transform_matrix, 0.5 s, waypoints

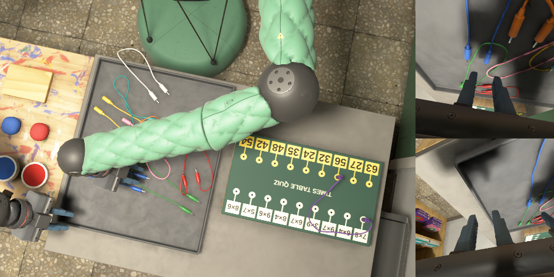R 888 -290 110, 17 51 -85, -95 32 0, 26. L 767 -116 69, 17 50 -85, -95 31 0, 26. Base. Camera 801 86 1137, -13 0 -99, 0 100 0
right matrix: -0.273 -0.946 0.173 0.888 -0.800 0.323 0.505 -0.290 -0.534 -0.001 -0.845 0.110; gripper: 0.026
left matrix: -0.263 -0.950 0.165 0.767 -0.806 0.311 0.503 -0.116 -0.530 -0.001 -0.848 0.069; gripper: 0.026
base: 0.000 0.000 0.000

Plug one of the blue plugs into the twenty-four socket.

right matrix: -0.272 -0.946 0.173 0.888 -0.800 0.323 0.505 -0.289 -0.534 -0.001 -0.845 0.111
left matrix: -0.263 -0.950 0.165 0.768 -0.807 0.311 0.503 -0.114 -0.529 -0.001 -0.849 0.055
